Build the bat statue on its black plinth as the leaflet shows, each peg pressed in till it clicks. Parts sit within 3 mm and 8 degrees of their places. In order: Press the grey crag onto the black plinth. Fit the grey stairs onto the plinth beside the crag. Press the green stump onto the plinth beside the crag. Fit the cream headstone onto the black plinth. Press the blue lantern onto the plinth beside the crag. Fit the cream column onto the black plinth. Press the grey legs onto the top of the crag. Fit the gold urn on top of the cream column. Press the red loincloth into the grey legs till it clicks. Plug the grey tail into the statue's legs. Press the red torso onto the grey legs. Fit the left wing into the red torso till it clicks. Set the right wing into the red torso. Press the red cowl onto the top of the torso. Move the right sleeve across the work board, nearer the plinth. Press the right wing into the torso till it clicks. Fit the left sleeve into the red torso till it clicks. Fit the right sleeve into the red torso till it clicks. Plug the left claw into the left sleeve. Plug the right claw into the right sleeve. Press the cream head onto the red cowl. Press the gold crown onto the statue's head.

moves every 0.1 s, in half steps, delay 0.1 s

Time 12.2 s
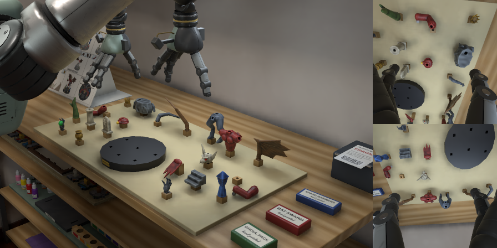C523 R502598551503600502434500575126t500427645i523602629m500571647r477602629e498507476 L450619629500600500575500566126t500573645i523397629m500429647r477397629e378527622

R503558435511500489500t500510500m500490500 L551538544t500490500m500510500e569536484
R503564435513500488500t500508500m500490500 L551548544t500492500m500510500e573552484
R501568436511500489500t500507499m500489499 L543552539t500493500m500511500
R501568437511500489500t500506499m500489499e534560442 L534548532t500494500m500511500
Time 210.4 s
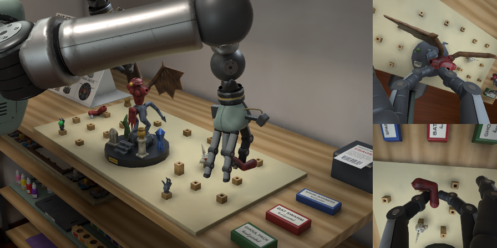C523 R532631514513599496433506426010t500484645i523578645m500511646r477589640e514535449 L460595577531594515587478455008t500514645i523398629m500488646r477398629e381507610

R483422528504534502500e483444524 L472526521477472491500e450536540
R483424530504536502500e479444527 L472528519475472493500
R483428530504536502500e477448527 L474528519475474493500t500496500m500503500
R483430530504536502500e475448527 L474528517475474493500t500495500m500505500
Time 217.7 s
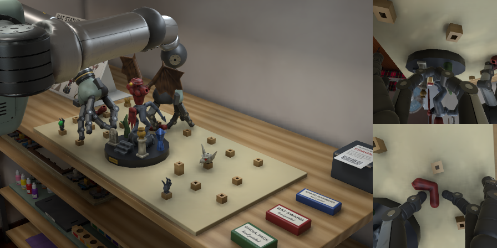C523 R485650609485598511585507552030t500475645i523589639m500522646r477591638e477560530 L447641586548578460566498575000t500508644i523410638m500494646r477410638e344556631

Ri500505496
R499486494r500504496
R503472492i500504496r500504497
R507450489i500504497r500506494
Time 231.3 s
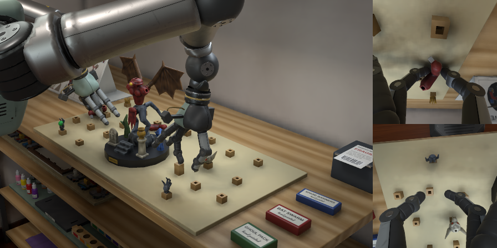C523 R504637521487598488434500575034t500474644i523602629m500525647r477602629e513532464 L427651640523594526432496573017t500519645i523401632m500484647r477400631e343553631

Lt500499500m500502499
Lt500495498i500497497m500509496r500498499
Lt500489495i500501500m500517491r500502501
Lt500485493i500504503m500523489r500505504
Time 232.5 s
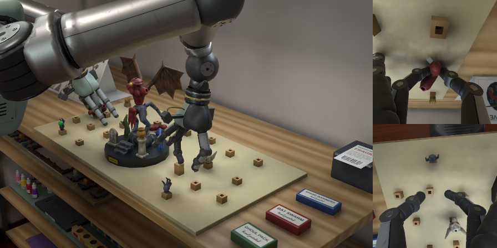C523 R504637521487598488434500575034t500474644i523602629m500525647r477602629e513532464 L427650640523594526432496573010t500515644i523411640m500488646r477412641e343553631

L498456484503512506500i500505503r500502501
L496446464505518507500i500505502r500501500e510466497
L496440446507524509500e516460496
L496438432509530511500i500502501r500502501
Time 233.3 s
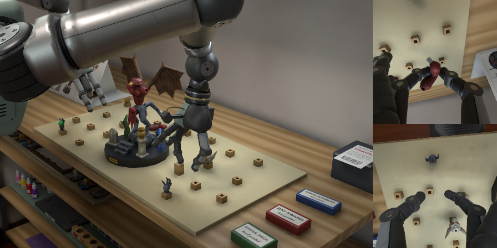C523 R503637521487598488434500575034t500474644i523602629m500525647r477602629e513532464 L426627620521594528460482590010t500515644i523421645m500488646r477418643e348537629

L509448422508534513500e562418465
L511450424508534513500e564418458
L514454426508532513500r500502501e563430456
L518456425508532513500e562428447
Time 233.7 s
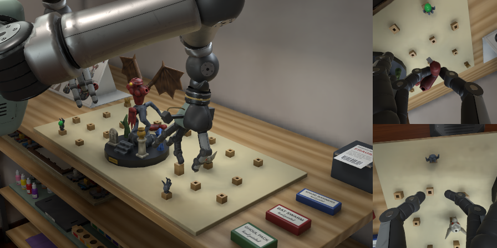C523 R504637521487598488434500575034t500474644i523602629m500525647r477602629e513532464 L428616604519593530485472595010t500515644i523422645m500488646r477421645e361519622

L520458429508532513500e556432441
L522460431508534513500e552446444
L524462431508534513500e550458448
L529466436507532511500e551466450
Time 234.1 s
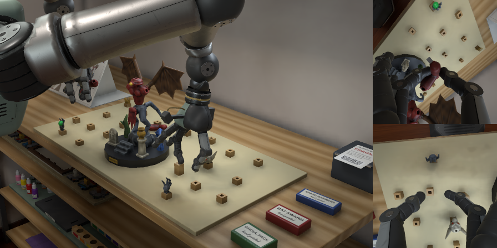C523 R504637521487598488434500575034t500474644i523602629m500525647r477602629e513532464 L432607588517593532512466593010t500515644i523422645m500488646r477422645e374504609

L531468438505532511500e549472450
L535470440506532513500e547476450
L538472441508532513500
L542476445508532513500
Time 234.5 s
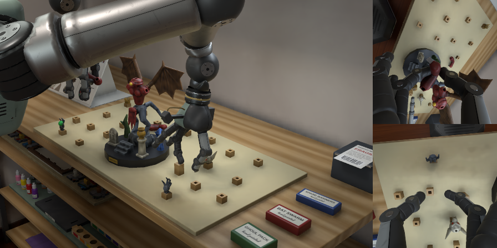C523 R504637521487598488434500575034t500474644i523602629m500525647r477602629e513532464 L440600574516593533538463585010t500515644i523422645m500488646r477423645e385497597

L546478446506534513500e539476435
L549480450506534513500e531470424
L551484456505532511500e534482432
L558490459505532511500
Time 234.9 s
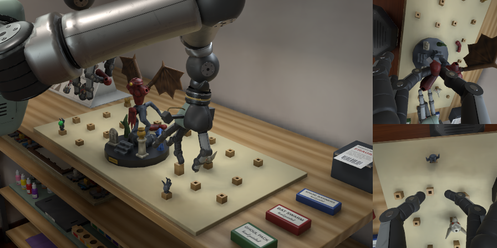C523 R504637521487598488434500575034t500474644i523602629m500525647r477602629e513532464 L450595562514593535561465570010t500515644i523422645m500488646r477423645e394491583

L561494467505532511500
L564500475506534513500
L566504478506534513500
L567512486507532511500
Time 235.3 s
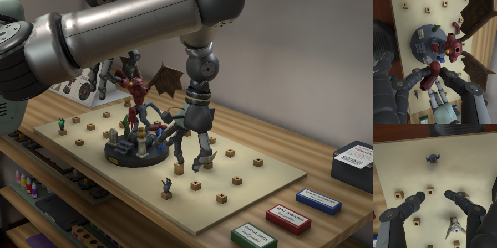C523 R504637521487598488434500575034t500474644i523602629m500525647r477602629e513532464 L464594555513593535580470551010t500515644i523422645m500488646r477423645e403492570

L566518496508532513500e548532462
L557524507506532513500
L550530516503530512500e539538489
L531532523503524508500e533538508
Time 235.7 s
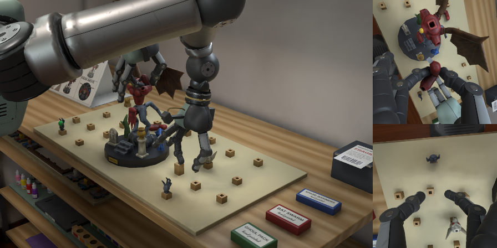C523 R504637521487598488434500575034t500474644i523602629m500525647r477602629e513532464 L478598553511592537593478529010t500515644i523422645m500488646r477423645e413498562

L509530525503520506500e520528516
L495522523503516506500
L488514517502510504500
L489508509
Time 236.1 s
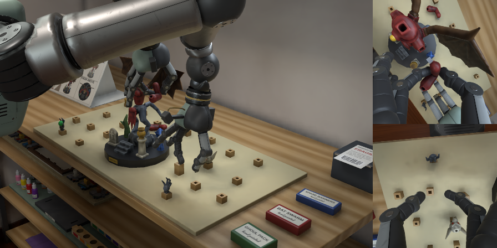C523 R504637521487598488434500575034t500474644i523602629m500525647r477602629e513532464 L483605558510592537598484513010t500515644i523422645m500488646r477423645e417503564

L494502503500502500500
hold
hold
hold
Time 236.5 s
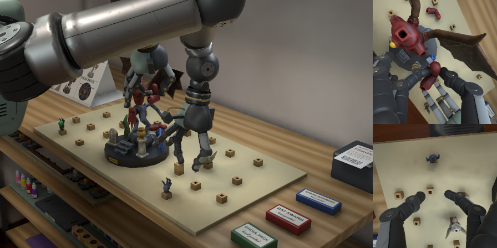C523 R504637521487598488434500575034t500474644i523602629m500525647r477602629e513532464 L482606560510592537598485511010t500515644i523422645m500488646r477423645e417504565

L496498498
L494498501
hold
L494498501
hold
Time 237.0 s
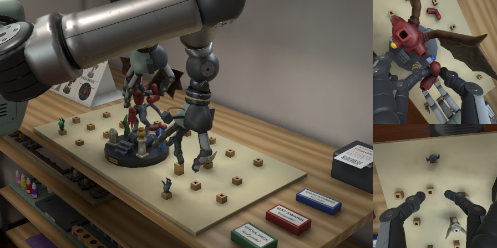C523 R504637521487598488434500575034t500474644i523602629m500525647r477602629e513532464 L482606560511592537598484511010t500515644i523422645m500488646r477423645e417503565

hold
L494502501
L490506503498500500500
L488506503
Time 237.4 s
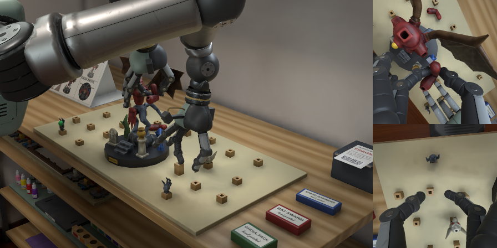C523 R504637521487598488434500575034t500474644i523602629m500525647r477602629e513532464 L481606560511592538598484511010t500515644i523422645m500488646r477423645e416503565

L491502505
L492500503
L494502503
L494502503
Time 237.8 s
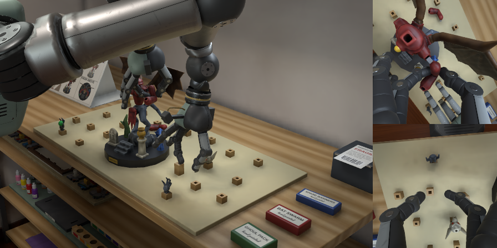C523 R504637521487598488434500575034t500474644i523602629m500525647r477602629e513532464 L480607561510592537598485511010t500515644i523422645m500488646r477423645e416503567

L494500503
hold
hold
hold
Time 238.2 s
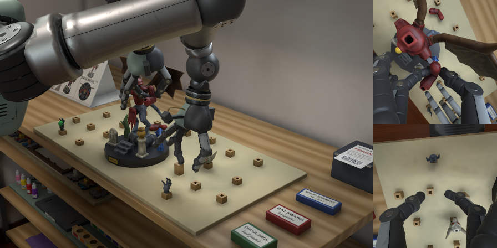C523 R504637521487598488434500575034t500474644i523602629m500525647r477602629e513532464 L479608561510592537598485511010t500515644i523422645m500488646r477423645e416504568

L492502503
L489504507498500500500
L491504507
L493502505
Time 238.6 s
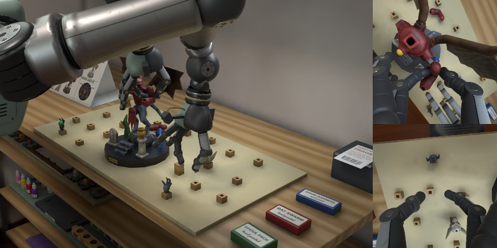C523 R504637521487598488434500575034t500474644i523602629m500525647r477602629e513532464 L479609562510593536598485511010t500515644i523422645m500488646r477423645e415504569

hold
L496500500t500489496m500516494
Lt500496499m500505498
Lt500501500m500499500
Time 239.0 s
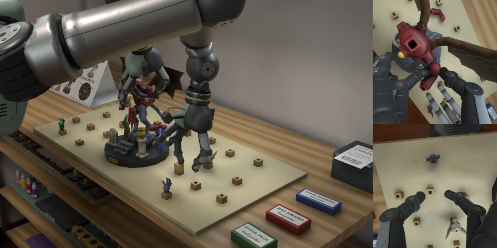C523 R504637521487598488434500575034t500474644i523602629m500525647r477602629e513532464 L478609562510593536598485511012t500516644i523422645m500487646r477423645e415504570

L496500500
Lt500501500
Lm500499500
Lt500502500m500497500
L498498500500500498500t500503500
hold
Li500494497m500498500r500494497
L496496498t500501500i500486492m500498500r500486492
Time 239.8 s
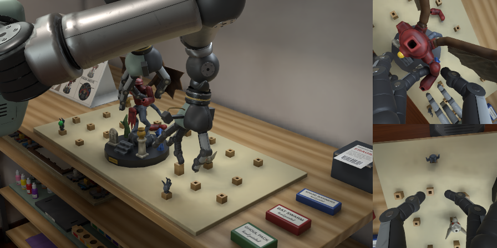C523 R504637521487598488434500575034t500474644i523602629m500525647r477602629e513532464 L478609562511593536598484511018t500520645i523422645m500484646r477423645e415504570

L496490498i500481488r500486492
L498482496i500485490r500487492
L502472496i500489492m500499500r500488492
L508466497t500499500i500492494m500501500r500489491
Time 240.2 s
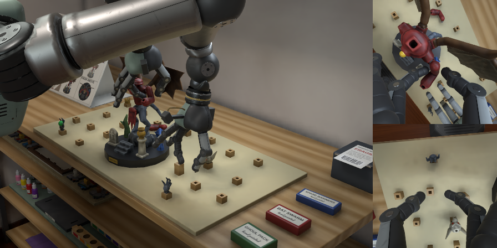C523 R504637521487598488434500575034t500474644i523602629m500525647r477602629e513532464 L478607562511593536598484511021t500521645i523406635m500482646r477408638e414503569

L514464500t500496500m500504500
L517468506r500497497
L511482509t500499500m500501500
L505494511t500496499i500501501m500507498r500498498
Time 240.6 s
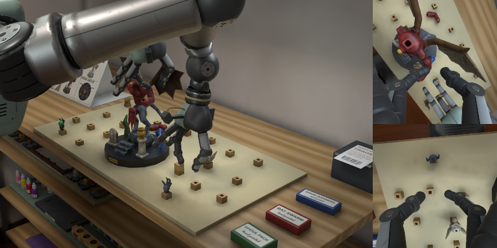C523 R504637521487598488434500575034t500474644i523602629m500525647r477602629e513532464 L481600562511593536598484511016t500518645i523398629m500484646r477401632e413500567

L497502508t500499500i500500499m500501500r500496497
L493506507t500498499m500504499r500497497
L491510505t500492498i500502502m500510496r500499499
L489512505t500501500i500498498m500500501r500498498
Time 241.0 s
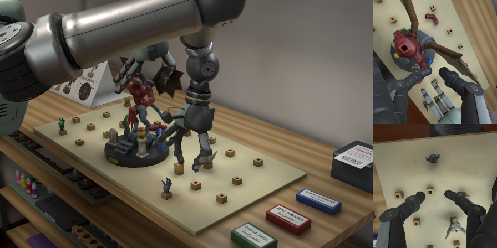C523 R504637521487598488434500575034t500474644i523602629m500525647r477602629e513532464 L482600564511593536598484511011t500516644i523400631m500487646r477399631e413501568

L487512506t500496499i500498498m500505498r500501501
L487512508t500503502i500496496m500493503r500498498
L485514510t500502501m500490504r500499499
L487514510i500497498m500485506
